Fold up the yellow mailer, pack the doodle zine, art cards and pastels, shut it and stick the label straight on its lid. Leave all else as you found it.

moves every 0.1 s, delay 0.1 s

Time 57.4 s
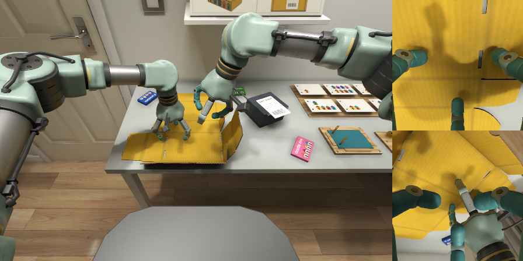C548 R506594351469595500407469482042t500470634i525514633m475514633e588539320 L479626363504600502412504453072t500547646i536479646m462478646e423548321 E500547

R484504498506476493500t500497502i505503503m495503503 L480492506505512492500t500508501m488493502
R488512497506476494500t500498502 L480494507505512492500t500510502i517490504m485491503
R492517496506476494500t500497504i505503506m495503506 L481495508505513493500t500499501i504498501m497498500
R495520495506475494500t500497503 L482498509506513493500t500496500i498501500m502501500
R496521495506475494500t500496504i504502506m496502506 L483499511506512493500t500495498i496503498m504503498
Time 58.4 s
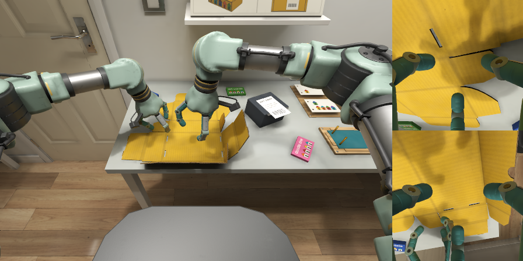C548 R500605349486599499434490425069t500458645i537522645m463522645e575545324 L466624371525596513405527486062t500540644i533481644m466481644e404557313 E500547

R499523498502475494500t500496501i503502501m497502501 L485503513507512493500t500496494i498501494m502501494
R499523498502475494500t500495500i504502500m496502500 L485503513507512493500t500496496i497502494m503502494
R499523498502475494500t500495500i505502500m495502500 L486502512506510494500i496502495m504502495
R500523499502475494500t500495500i505502500m496502500 L490501508505507496500t500499498
R500524499502477494500t500495500i504502500m496502500 Lt500498498
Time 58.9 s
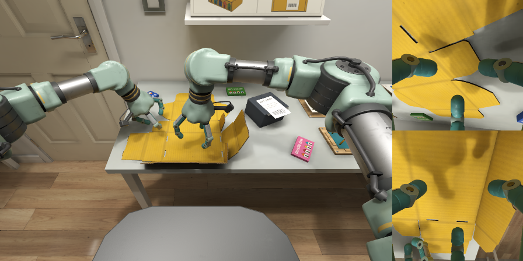C548 R500614349494600499461497408082t500451646i542524646m458524646e571552326 L460626376535592516407535503051t500534636i529483634m471483634e400563309 E500547

R501527499501480495500i503502500m497502500 Lt500497500i496503498m504503498
R501531498501485496500 Lt500502502i500500499m500500499
R501535499 Lt500500499
R501537499 Li502499501m498499501
R501537499
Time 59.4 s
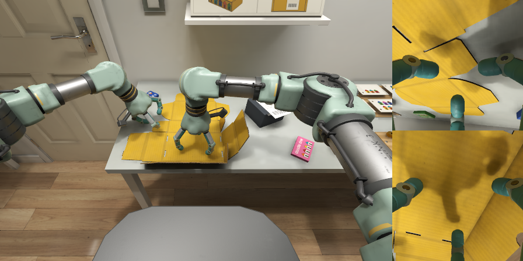C548 R500626349500600500483500402090t500447646i546526646m454526647e567560326 L459626377537591517407536506049t500534635i528484633m472484633e399564309 E500547

R501532499
R501523498
R502522498
Rt500501501i498500502
Rt500501501i498500503m498500502
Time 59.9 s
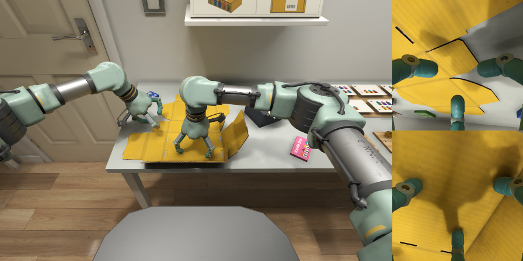C547 R499631351499600500483500401091t500446646i547527645m455526645e566565327 L459626378537591517407536506050t500533634i528484634m472484634e399564311 E500547

Ri497500503
Rt500500501
Ri497499504m498499503
Rt500500501
Ri496499504m497499503 L502500502
hold
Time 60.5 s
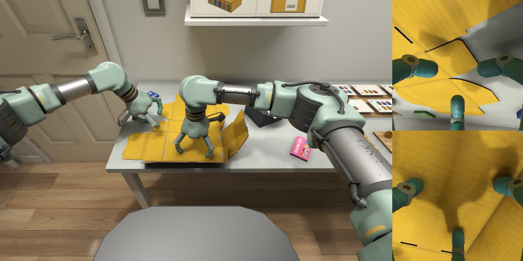C547 R499630351500600500483500401090t500447647i547527646m455527646e565565327 L459626379537591517407536505050t500533634i528484634m472484634e399565311 E500547

Ri496499503
R502523497501500500500
hold
Ri496499503m496499503
Rm496499502
Ri495499502 L500501501
Rm495499501 L501505501
L502510501
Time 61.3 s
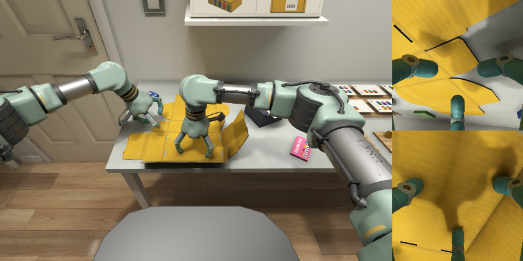C547 R499630351500600499484499401090t500447647i547527647m455526647e565565327 L460626379537591517407536506050t500533634i528484634m472484634e399565311 E500547

Ri495498502m494499502 L502515500
L503518500
Ri494498502 L504515500
L507510501
L509504501
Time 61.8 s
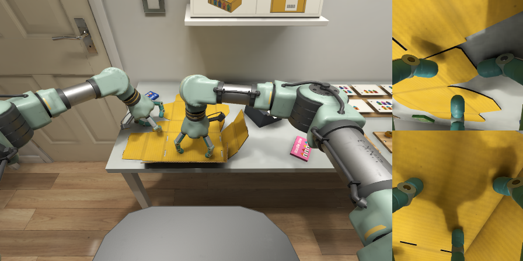C547 R499630351500600499484499401090t500447647i547527647m455526647e565565327 L460631379537591517407536506050t500533634i528484634m472484634e400568311 E500547

Rm493500501 L511504500
L510503500
L508501500t500499500
L508496500
Ri493498502 L509490500t500497500
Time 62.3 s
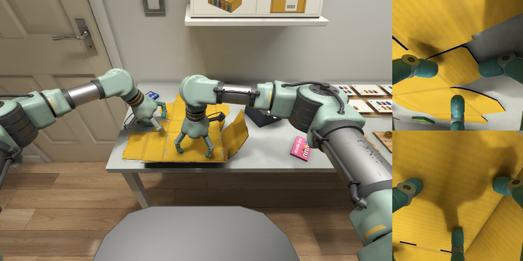C547 R500630351500600499484499401090t500447647i547527646m455526647e565565328 L463631379535592518406535505051t500534634i528484634m472484634e402568312 E500547

Rm492501501 L512484500e503488503
R501500501500500500500t500500499 L501500501500500500500t500494499e501499501
Lt500492498e500504499
Lt500491497
Rm493501501 Lt500493497
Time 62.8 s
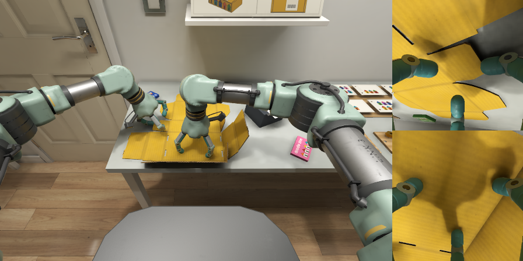C548 R500630350500600498484498401090t500447646i546527647m454526647e565564327 L463630379535592517406535505051t500536635i528484634m472484634e402566312 E500547

Rt500500501 Lt500494498
Ri495496500m496501500 Lt500495498
Ri495496500m498501500 L502498497
Ri496497499m500501500 Lt500498499
Ri497497499m501501500
